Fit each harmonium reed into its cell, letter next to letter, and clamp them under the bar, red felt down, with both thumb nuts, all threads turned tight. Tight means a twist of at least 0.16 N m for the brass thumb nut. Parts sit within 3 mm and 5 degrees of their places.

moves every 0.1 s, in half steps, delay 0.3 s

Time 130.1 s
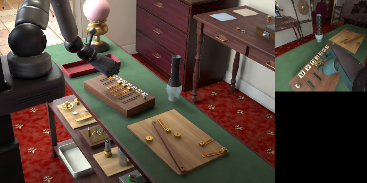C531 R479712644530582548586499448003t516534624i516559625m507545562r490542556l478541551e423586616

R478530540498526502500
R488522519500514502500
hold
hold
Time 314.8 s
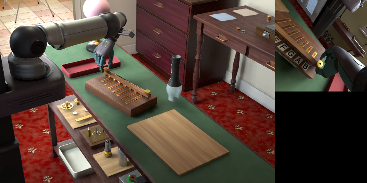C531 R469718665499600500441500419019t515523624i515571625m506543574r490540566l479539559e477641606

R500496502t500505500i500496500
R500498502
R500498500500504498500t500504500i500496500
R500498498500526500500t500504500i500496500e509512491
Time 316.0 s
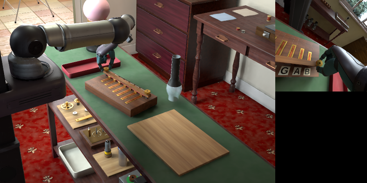C531 R469718666501600500405501470010t514529624i515564625m506543572r490540564l478539558e486642596

R497498494502618502500m500500497l500500498
R496498496502614500500t504515496m500500497r500500497l500500498e532444419
R498498496502606500500
R500496496504596500500m500500497r500501497l500501498
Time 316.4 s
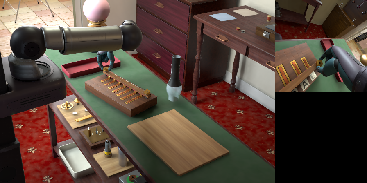C531 R469718666501600499408502539010t514529624i516564625m506544569r490540561l479540555e497641577

R502496496502584500500
R500498498502572498500
R498502500502560498500m500501498r500501499l500501498
R498500500502538498500
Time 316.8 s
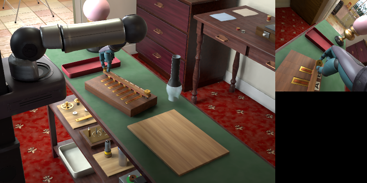C531 R470718666500600499447501585010t514529624i516564625m506544565r490540558l479540553e501629567

hold
R500500500500506500500i501488497m500501499r499501499
hold
hold
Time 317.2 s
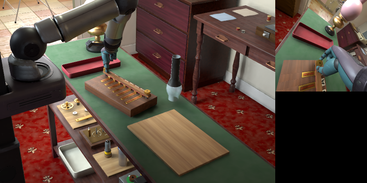C531 R470718666500600499477501597010t515529624i516564625m506544563r490541557l478542551e493607576

hold
R498498500t502508498i501494498
R498498500500494498500t500501500i500500499
R496494498500474498500t500498500i500502500
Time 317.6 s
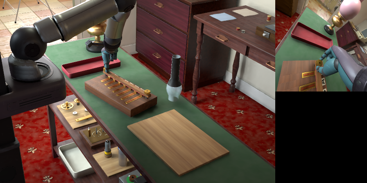C531 R470718666500600499479501598010t515529624i515564625m506545562r490542556l478542551e492605578

R498488496500450500500t500496500i500504500e560616428
R501482494500422502500t501496500i500505501e558648426
R499478494502402502500i500504500e535646457
R493480493502386502500t500498500m500499505r500498503l500499501
R490488495502372502500i500501500m500498507r500498506l501498505
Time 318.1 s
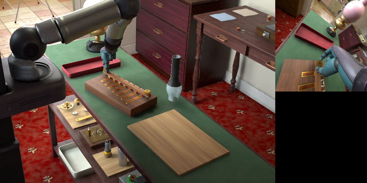C531 R469718666501600499467502594015t515526625i515565625m506545562r490542556l478542551e497613572

R490494497500362502500m500499508r500500505l500499504e464578593
R492498497500358502500m500499507r500500503l500499503
R494498497500356502500m500500505r500500502l501498503
R496500498500356502500m500500502r500500502l501498503
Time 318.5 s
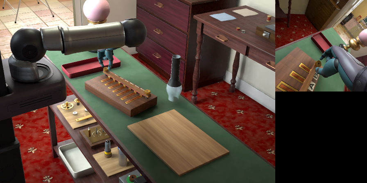C531 R469715666501600500413501549019t515523625i515570625m506544568r490540560l478540554e499638574

R498506500498358502500m500501502r500500502
R502516498498364500500r500500502
R504518498498386498500m500500501r500500502l500501501e419508588
R504512498498426498500r500500502
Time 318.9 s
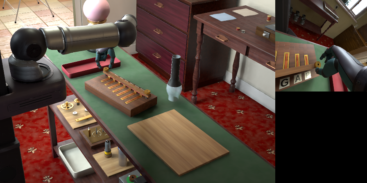C531 R468715666499600501405500468019t515523625i515570625m506543573r490541563l479538557e487642595

Rl500501501
hold
hold
hold
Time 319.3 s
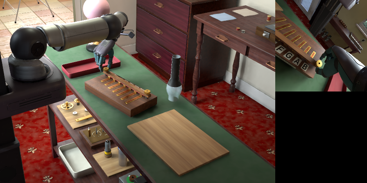C531 R468718666498600500438499422019t515523625i515570625m506543574r490541565l478539558e477643605

R500498498502500498500t500506500i500495500
R500498496
R500498496502498498500t500506500i500495500
R500498496500504498500t500505500i500495500
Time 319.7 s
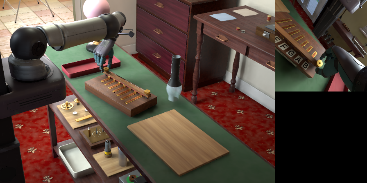C531 R469718666499600500442499419019t515523625i515570625m506543574r490541566l478539559e476643607

R500498496500524498500t500502499i500498499
R498498496500552498500t501507498i501493498m500500499r500500499
R498496498500580500500t502512496i502489496m500500497r500500497l501500497
R498494498500602500500t503516496i502487496e562510428
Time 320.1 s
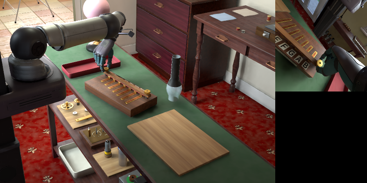C531 R469718666500600501442501419012t515528625i515566626m507543574r490541566l478539559e476642606

R496494498502614500500m500500497r500500497
R496494496502618500500m500500497r500500497l501501498
R496494496502620500500m500500497l501501498
R494496495502620502500t504515496m500500497r500500497l500501498e562490386
